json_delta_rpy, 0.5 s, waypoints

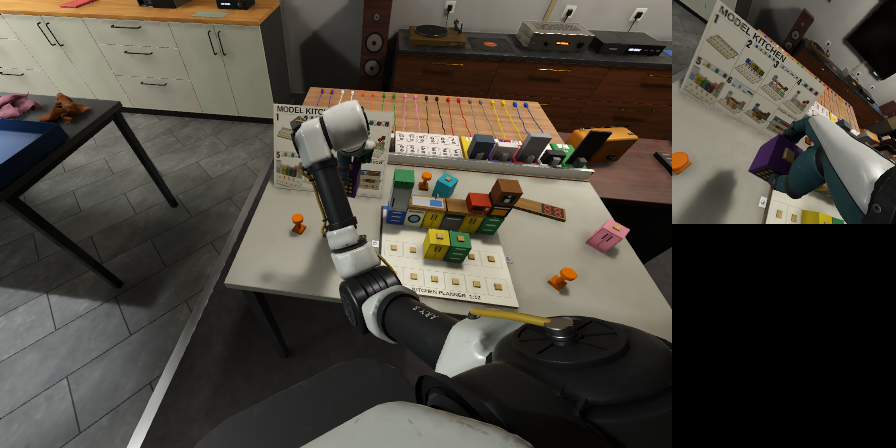R 553 -288 231, 0 0 -100, 77 -64 0, 45, tips 15 18 124, 24 78 125, 6 78 125, -10 43 56, -22 41 51. Base. Head -24 50. Camera 63 -33 695, 58 -26 -77, -41 -91 0

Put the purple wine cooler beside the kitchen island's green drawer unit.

{"arm": {"position": {"x": -0.7, "y": -0.8, "z": 1.0}, "grip": 0.32, "thumb": {"thumb_x": 2.5, "thumb_y": 33.0, "thumb_z": -9.1}, "index": {"index_x": -1.3, "index_y": -17.0, "index_z": -3.0}, "middle": {"middle_x": -0.6, "middle_y": -16.1, "middle_z": -4.2}, "ring": {"ring_x": -0.1, "ring_y": 0.3, "ring_z": -0.1}, "little": {"little_x": 0.4, "little_y": 0.0, "little_z": -0.1}}, "base": {"forward": -82.8, "left": -30.4, "turn_left": -14.4}}
